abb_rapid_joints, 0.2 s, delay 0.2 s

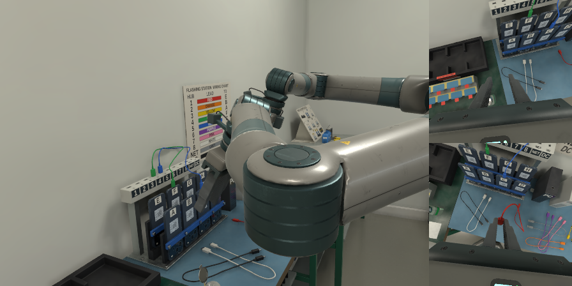R joints 95 20 -85 109 -102 91 -99, 602 -7 292, 31 5 -95, 14 -99 -1, 16. L joints 80 60 -74 126 -116 83 -121, 611 293 259, 50 -6 -86, -11 -99 0, 46. Torso joints 703. Base. Camera 221 917 566, 49 -85 -21, -87 -49 -5
T_ROB_R: MoveAbsJ [94.9,20.2,-84.8,109.2,-101.7,91.5,-99.3], vmax, fine, tool0;
T_ROB_R: g_MoveTo 16.0;
T_ROB_L: MoveAbsJ [79.9,60.1,-74.2,126.2,-115.9,82.6,-121.1], vmax, fine, tool0;
T_ROB_L: g_MoveTo 45.9;
Set_torso [702.6];
Set_base [0.0,0.0,0.0];

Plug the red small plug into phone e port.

T_ROB_R: MoveAbsJ [101.1,23.3,-78.4,111.9,-96.1,88.6,-119.9], vmax, fine, tool0;
T_ROB_R: g_MoveTo 0.0;
T_ROB_L: MoveAbsJ [73.8,57.6,-75.9,130.0,-122.6,70.0,-132.0], vmax, fine, tool0;
Set_base [0.1,0.0,0.0];
